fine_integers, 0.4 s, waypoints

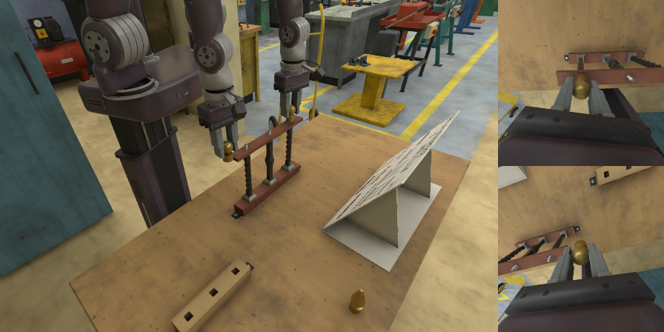R 298 -175 268, 1 -1 -100, -43 -90 0, 31. L 376 99 253, 0 0 -100, -53 -85 0, 31. Base. Camera 588 -657 629, -35 72 -60, 92 40 -5
29752,-17514,26786,30624,-6872,236,3119,37619,9906,25345,30165,-8653,-51,3100,0,0,0

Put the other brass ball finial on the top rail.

30891,-9183,30871,31460,1084,135,16,37642,9997,25369,30205,-8675,-79,2083,-3,16,1
